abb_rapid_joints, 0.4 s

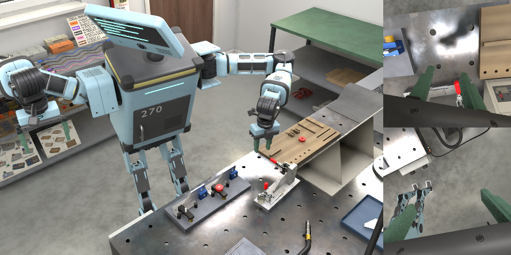R joints 25 122 12 98 126 -103 14, 337 -481 426, 0 0 -100, 0 -100 0, 110. L joints 113 64 -100 120 90 -84 -133, 409 304 132, 0 -1 -100, 15 99 -1, 44. Torso joints 472. Base. Camera 1329 -505 1125, -71 37 -59, 48 88 -2
T_ROB_R: MoveAbsJ [25.3,122.3,12.4,98.3,125.8,-103.1,14.0], vmax, fine, tool0;
T_ROB_R: g_MoveTo 110.0;
T_ROB_L: MoveAbsJ [113.1,64.3,-100.2,119.6,89.5,-83.7,-133.5], vmax, fine, tool0;
T_ROB_L: g_MoveTo 43.7;
Set_torso [471.5];
Set_base [0.0,0.0,0.0];

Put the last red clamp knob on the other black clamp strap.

T_ROB_L: MoveAbsJ [111.1,78.5,-99.1,117.5,88.0,-84.4,-130.7], vmax, fine, tool0;
Set_base [-0.1,-0.1,0.0];
